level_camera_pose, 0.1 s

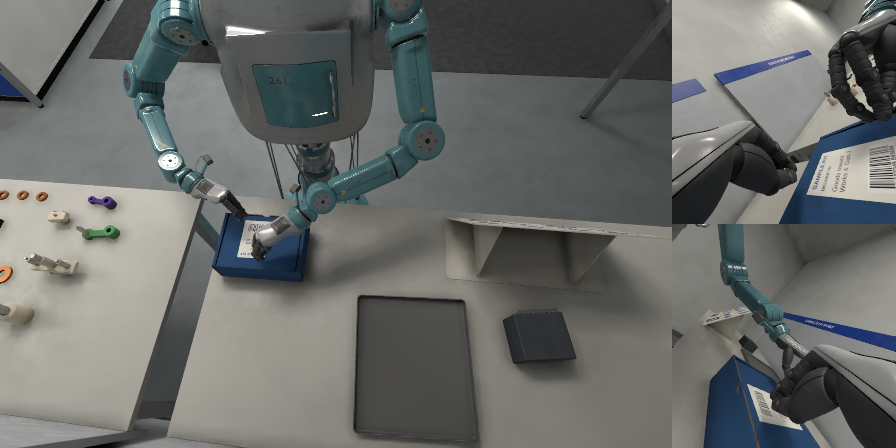R -301 852 457, 53 78 -34, 62 -63 -47, 0, tips 14 41 123, 22 49 125, 4 50 125. L -235 850 338, -44 85 -30, 67 53 52, 0, tips 16 -44 123, 21 -53 126, 5 -48 124. Base. Camera 1791, -4 90 44, 100 5 0
R425713364553578466562437453000t500500500i500500500m500500500 L441712334456585470567553552000t500500500i500500500m500500500 B500500500

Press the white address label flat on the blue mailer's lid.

R415707366550578462559437449026t501481501i501522502m500519501 L451708338459587472566549556022t499520501i501484500m499480502
